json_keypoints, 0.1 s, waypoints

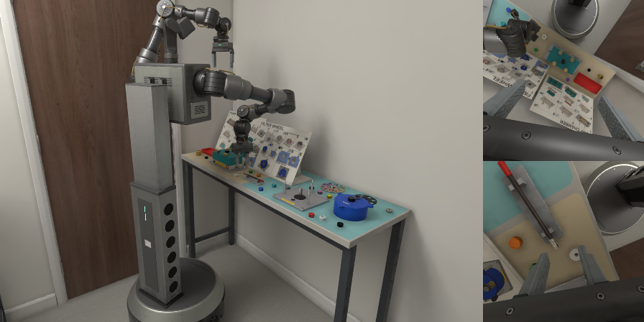R 318 -235 83, 0 -1 -100, -84 54 -1, 44. L 384 -49 605, 0 0 -100, 0 100 0, 110. Base. Camera -1069 -1198 639, 78 54 -30, 58 -82 1
{"right": {"points": [317.2, -234.4, 202.6, 344.6, -252.5, 82.8, 290.6, -218.2, 82.4]}, "left": {"points": [384.0, -49.5, 725.5, 383.9, 15.6, 605.5, 383.9, -114.4, 605.4]}, "base": [0.0, 0.0, 0.000]}

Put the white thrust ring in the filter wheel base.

{"right": {"points": [322.8, -206.8, 190.4, 348.8, -224.1, 70.3, 295.0, -189.5, 70.6]}, "left": {"points": [383.3, -49.5, 726.2, 383.3, 15.5, 606.2, 383.2, -114.5, 606.2]}}
